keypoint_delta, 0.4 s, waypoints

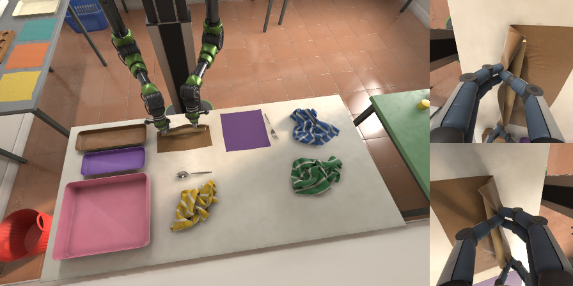R -292 996 587, -3 97 25, -12 -25 96, 0, tips 0 -5 142, 12 6 144, -12 5 144. L -129 1004 623, -2 99 16, 13 16 -98, 0, tips 0 5 146, 12 -5 147, -12 -5 148. Base. Camera 1057, -1 90 44, 100 1 0

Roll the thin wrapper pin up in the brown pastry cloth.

Rt500517489i500486493m500487493 L504501478497497521497494520t500482491i500514494m500514493 B500500500
